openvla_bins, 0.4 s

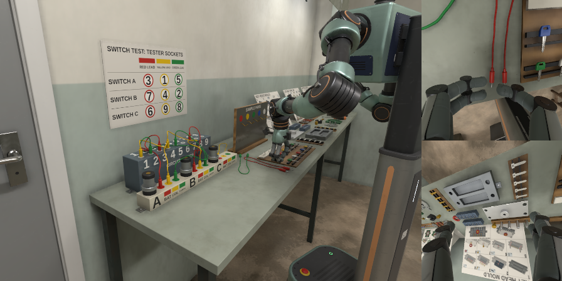R 671 -213 1472, -11 74 66, -78 35 -52, 126, tips 0 -75 146, 12 74 147, -12 74 147. L 302 82 1041, 12 91 39, 71 -35 61, 14, tips 0 16 129, 12 -15 131, -12 -15 130. Base. Camera 420, 1 -96 -28

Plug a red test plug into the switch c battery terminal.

128 128 128 128 128 128 255 128 128 128 128 128 128 128 128 128 132 151 136 128 126 127 28 128 128 128 128 128 128 128 128 128 128 128 128
